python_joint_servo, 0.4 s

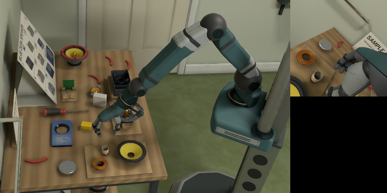R joints -39 34 106 2 4, 512 384 96, -2 4 -100, 81 58 1, 47, tips 15 16 124, 24 77 125, 7 78 126. Torso joints 613. Base. Camera 38 1463 1278, 23 -74 -64, -92 -38 10
arm.servo_j([-0.675, 0.593, 1.853, 0.040, 0.065])
arm.gripper.move(0.047)
arm.move_thumb(0.015, 0.016, 0.124)
arm.move_index(0.024, 0.077, 0.125)
arm.move_middle(0.007, 0.078, 0.126)
torso.move(0.613)
base.move(0.000, 0.000, 0.000)

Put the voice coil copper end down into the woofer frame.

arm.servo_j([-0.705, 0.671, 1.795, 0.033, -0.001])
base.move(0.000, 0.000, 0.001)
